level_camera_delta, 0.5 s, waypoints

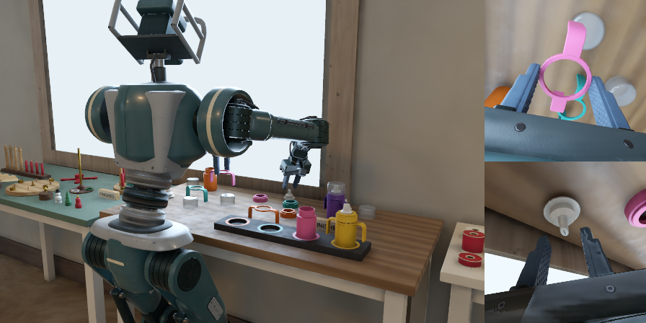R 191 425 1640, -17 90 41, -93 0 -37, 36. L -80 355 1620, 2 100 1, -53 2 -85, 58. Base. Camera 483, 0 19 98, 100 0 0

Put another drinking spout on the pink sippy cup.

R500517500501498500472 L500500500500500500494 B500500500
